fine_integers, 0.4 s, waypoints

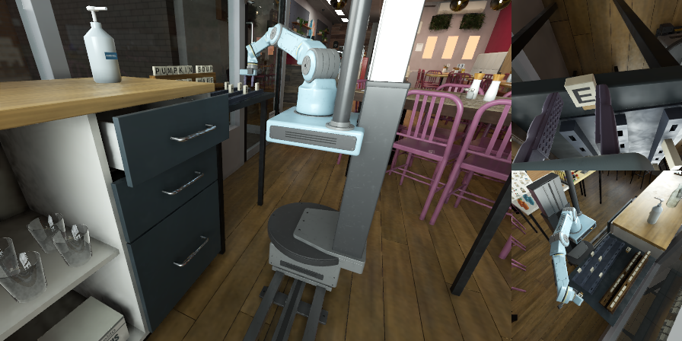R 569 -474 835, 0 10 -99, -100 -10 -1, 37. Base. Camera -127 988 982, 37 -83 -42, -91 -42 3
56875,-47442,83525,-22720,20588,1113,3682,0,0,0

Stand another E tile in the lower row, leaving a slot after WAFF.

57017,-47404,81787,-22728,20587,1102,3682,1,27,0
